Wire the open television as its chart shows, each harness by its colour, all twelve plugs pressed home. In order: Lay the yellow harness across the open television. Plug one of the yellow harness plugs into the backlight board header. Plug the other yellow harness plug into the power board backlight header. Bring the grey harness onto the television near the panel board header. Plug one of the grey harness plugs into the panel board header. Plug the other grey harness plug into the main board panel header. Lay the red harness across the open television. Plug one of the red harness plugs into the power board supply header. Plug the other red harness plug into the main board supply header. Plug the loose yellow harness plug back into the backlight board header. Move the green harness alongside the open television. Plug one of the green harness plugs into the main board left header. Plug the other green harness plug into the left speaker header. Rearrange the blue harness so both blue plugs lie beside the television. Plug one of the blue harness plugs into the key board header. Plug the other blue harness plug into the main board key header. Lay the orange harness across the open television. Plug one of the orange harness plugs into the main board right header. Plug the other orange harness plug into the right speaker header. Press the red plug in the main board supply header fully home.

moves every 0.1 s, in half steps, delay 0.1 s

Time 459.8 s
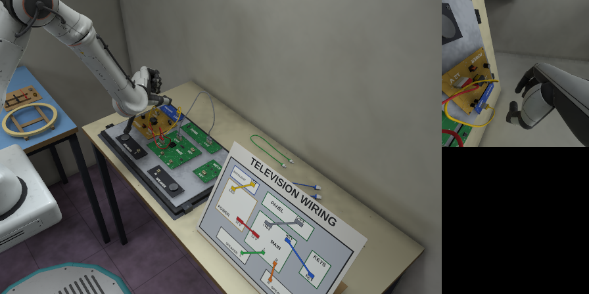C543 R449709548561555558436490577014t524542655i525592657m509562605r486557594l470555585e399582451

R506492513502522512500t500505500i500495500
R510484518503536519500
R514478520505548525500t500499500i500499500
R517474520509554526500t500501499i500498499m500500499r500500498l500501499
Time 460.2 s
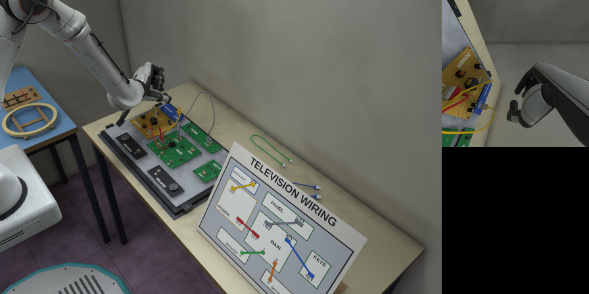C543 R452707552565562543460481589008t524545655i525588657m509562605r486557594l470555585e393580453

R517472520510554528500t500500499i500499500m499500500r500501500l500501500
R514474520510554528500t500500499i500498499
R511474517512552527500t501503499i501495499m500500498r500500498l501500498
R509476514513550525500t500501500i500499500m500500501r500499500l501499500
